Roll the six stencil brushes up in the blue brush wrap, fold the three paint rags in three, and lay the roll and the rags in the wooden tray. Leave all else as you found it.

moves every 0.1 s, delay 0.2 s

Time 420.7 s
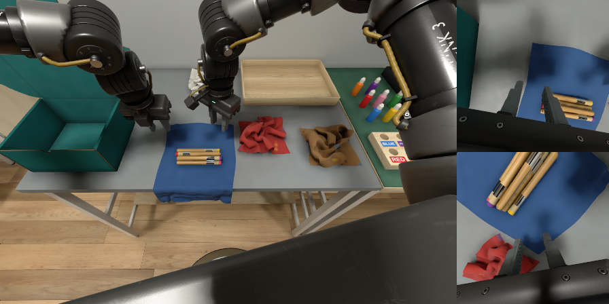C555 R493610355496600505418494556034e549511339 L449607350502598522600498499034e399519306 E486555

R507503513503482498500 L506509518
R507503513503482498500 L506509518
R506503512503483498500 L505508517500499501500
R504505511502485498500e501508503 L505509516e517504507
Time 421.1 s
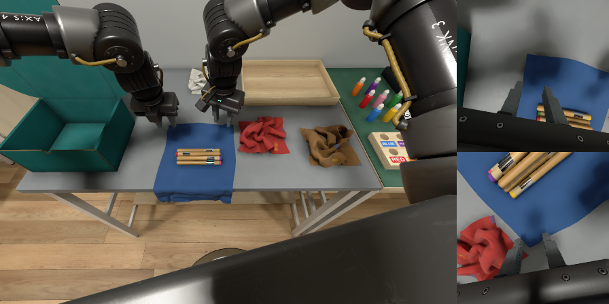C555 R496611360497600508406495533034e549510339 L452611357500597522600501500034e406523309 E486555

R502509509501486497500e499510504 L503510514
R502512508500488497500e496512504 L502511513
R501512507501490498500e496510503 L501510510499500499500
R500510505501491498500e498511504 L501508509
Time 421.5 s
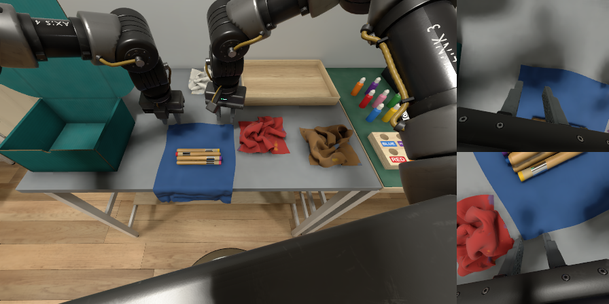C555 R497614365499599510401497513034e548514340 L453614363499598522600501500034e411525311 E486555

R500508503500493499500e499511504 L501506507
R500506503500495499500e500509503 L501505505500501500500
hold
hold
